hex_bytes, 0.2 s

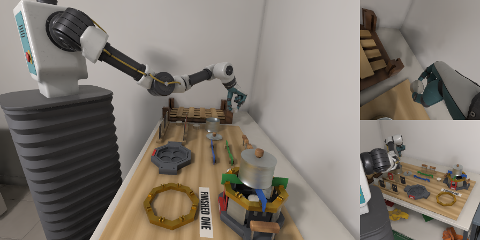R 293 266 920, 0 100 0, 91 0 42, 20, tips 15 23 124, 15 71 125, 6 45 62, -10 42 56, -22 42 51. Base. Camera 391, 0 35 94, 100 -1 0

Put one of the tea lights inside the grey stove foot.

803806804800800800F328008008008008008008008008008008008008008008007F47FD7FF
